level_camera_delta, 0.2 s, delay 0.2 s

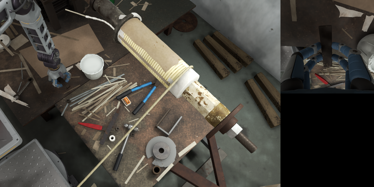R -386 1218 640, 0 100 -1, 70 1 71, 22, tips 19 -20 146, 18 17 145, -18 19 145, -18 -19 145. Camera 1321, 4 90 42, 100 -5 0

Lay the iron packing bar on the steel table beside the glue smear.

R458562528501507500485t500521491i500470485m500471486r500529486
